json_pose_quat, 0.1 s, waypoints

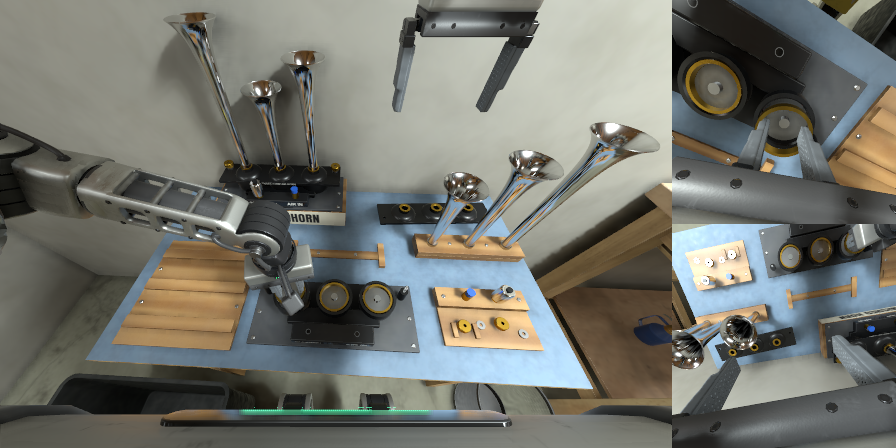R 442 -146 383, 0 0 -100, 0 100 0, 110. L 302 98 66, 0 0 -100, -21 98 0, 34. Base. Head 0 52. Camera 115 0 520, 62 0 -78, 0 -100 0
{"right": {"position": [0.442, -0.146, 0.383], "rotation": [0.000, 0.000, 1.000, 0.000], "gripper": 0.110}, "left": {"position": [0.302, 0.098, 0.066], "rotation": [0.000, -0.108, 0.994, -0.001], "gripper": 0.034}, "base": [0.000, 0.000, 0.000], "head": [0.000, 0.900]}

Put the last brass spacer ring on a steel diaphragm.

{"left": {"position": [0.303, 0.099, 0.051], "rotation": [0.002, -0.105, 0.994, 0.000], "gripper": 0.038}, "head": [-0.005, 0.887]}
